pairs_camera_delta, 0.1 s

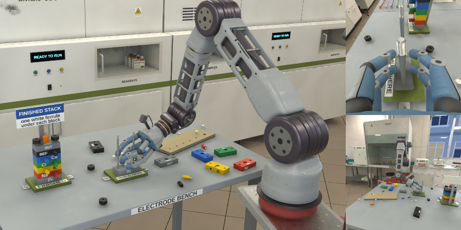R -158 143 1550, -75 59 -31, -55 -29 78, 24, tips 18 -21 150, 18 19 149, -18 21 149, -18 -21 149. Base. Camera 699, 3 -95 -32

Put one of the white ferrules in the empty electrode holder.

position x=+0 y=-3 z=-1 rotation rx=+0.0 ry=+0.4 rz=+0.1 grip=+85 thumb thumb_x=+0 thumb_y=-42 thumb_z=-3 index index_x=+0 index_y=+44 index_z=-3 middle middle_x=+0 middle_y=+42 middle_z=-2 ring ring_x=+0 ring_y=-42 ring_z=-2 | base forward=+0 left=+0 turn_left=+0.0
